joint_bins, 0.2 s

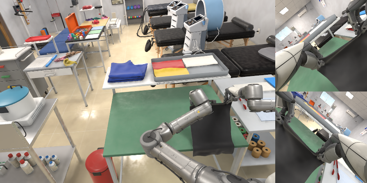R joints 73 46 -67 113 36 -79 78, 711 -69 265, 22 2 -98, 97 11 22, 0, tips 18 45 135, 27 56 136, 6 60 133, -11 50 129. L joints 61 49 -52 113 39 -75 59, 720 131 266, 21 -5 -98, -95 23 -22, 0, tips 19 -53 133, 24 -65 136, 6 -64 134, -11 -55 130. Torso joints 682. Base. Camera -148 493 1028, 82 0 -57, -7 -99 -10

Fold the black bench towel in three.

122 123 125 116 114 139 127 0 128 128 128 128 128 128 128 128 128 128 128 128 123 122 125 116 114 140 127 0 128 128 128 128 128 128 128 128 128 128 128 128 128 128 128 128
